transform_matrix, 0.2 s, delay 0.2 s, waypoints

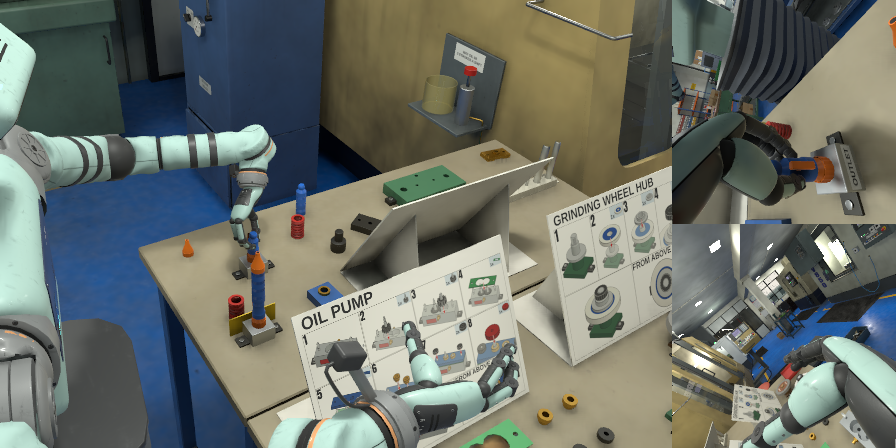R 455 -358 1327, 58 81 -7, 81 -59 -7, 81, tips 13 -10 103, 18 89 104, 3 90 105. L 445 343 941, 24 -27 -93, 74 68 -1, 14, tips 12 -25 104, 19 -52 105, 5 -51 105. Base. Camera 148 -716 1788, 34 74 -59, 92 -38 6
right matrix: 0.094 0.807 0.583 0.455 0.015 -0.586 0.810 -0.358 0.995 -0.067 -0.067 1.327; gripper: 0.081; thumb: 0.013 -0.010 0.103; index: 0.018 0.089 0.104; middle: 0.003 0.090 0.105
left matrix: -0.633 0.737 0.235 0.445 0.686 0.675 -0.271 0.343 -0.358 -0.010 -0.934 0.941; gripper: 0.014; thumb: 0.012 -0.025 0.104; index: 0.019 -0.052 0.105; middle: 0.005 -0.051 0.105
base: 0.000 0.000 0.000

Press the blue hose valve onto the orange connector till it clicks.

right matrix: 0.093 0.807 0.584 0.455 0.017 -0.587 0.809 -0.358 0.995 -0.065 -0.069 1.327
left matrix: -0.629 0.738 0.245 0.444 0.675 0.675 -0.298 0.343 -0.385 -0.022 -0.923 0.941; gripper: 0.019; thumb: 0.012 -0.022 0.104; index: 0.019 -0.055 0.105; middle: 0.005 -0.054 0.105
